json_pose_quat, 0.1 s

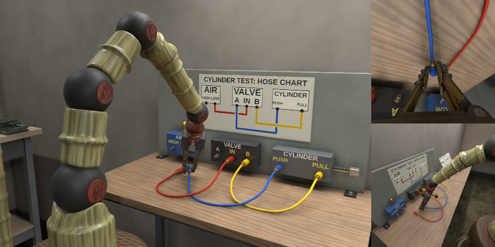R 657 -88 49, 37 22 -90, -26 96 13, 21. Base. Camera -592 -462 513, 93 29 -21, 30 -96 -1
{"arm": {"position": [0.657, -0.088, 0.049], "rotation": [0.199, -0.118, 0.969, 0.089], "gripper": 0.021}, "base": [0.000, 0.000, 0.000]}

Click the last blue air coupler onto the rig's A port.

{"arm": {"position": [0.656, -0.098, 0.077], "rotation": [0.203, -0.066, 0.975, 0.063], "gripper": 0.012}}
